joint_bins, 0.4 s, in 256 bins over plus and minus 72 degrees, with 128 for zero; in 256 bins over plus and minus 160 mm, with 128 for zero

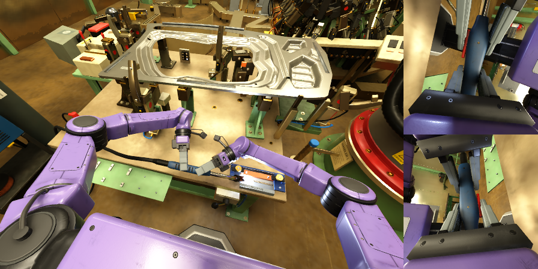R joints 63 21 84 75 131 79 -66, 373 90 113, -62 76 -21, 46 13 -88, 45. L joints 76 38 78 80 89 129 -79, 370 153 123, -85 -26 -46, -43 -14 89, 35. Torso joints 678. Base. Head 14 53. Camera 123 18 706, 58 14 -80, 24 -97 0

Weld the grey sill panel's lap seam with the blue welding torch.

128 127 128 128 128 127 129 94 128 129 128 129 128 128 127 68 128 128 128 128 128 128
